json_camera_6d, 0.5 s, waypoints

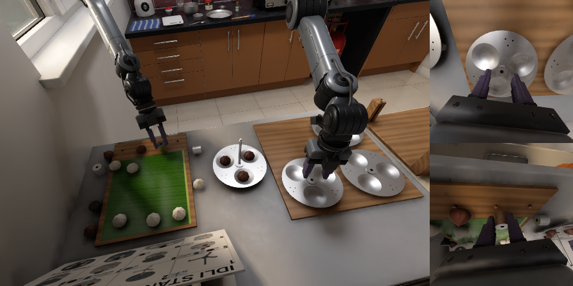R -200 1 761, 29 92 28, 89 -36 26, 28. L 297 88 609, 5 68 74, 99 3 -10, 45. Base. Camera 587, -5 -68 -74
{"right": {"position": [-0.200, 0.001, 0.761], "rotation": [-0.342, -0.171, 0.924, 0.894, -0.362, 0.263], "gripper": 0.028}, "left": {"position": [0.297, 0.088, 0.609], "rotation": [0.087, -0.736, 0.671, 0.995, 0.029, -0.097], "gripper": 0.045}, "base": [0.000, 0.000, 0.000]}

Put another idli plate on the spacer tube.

{"right": {"position": [-0.162, -0.031, 0.706], "rotation": [-0.385, -0.154, 0.910, 0.867, -0.399, 0.299], "gripper": 0.016}, "left": {"position": [0.297, 0.088, 0.609], "rotation": [0.087, -0.736, 0.671, 0.995, 0.029, -0.097], "gripper": 0.045}, "base": [0.000, 0.000, 0.000]}
